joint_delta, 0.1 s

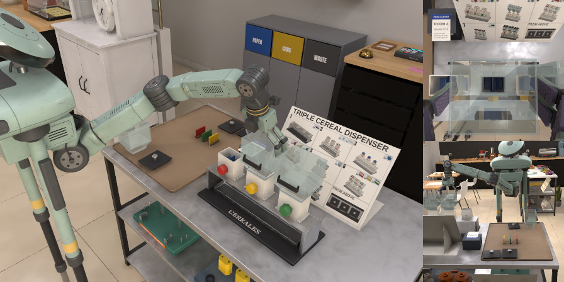R joints 22 118 84 59 89 106 -79, 645 -485 297, 34 -1 -94, -2 -100 0, 109. Torso joints 611. Base. Camera -103 -1022 892, 58 61 -54, 72 -69 0

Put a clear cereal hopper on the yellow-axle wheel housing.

R500500500500500500500491
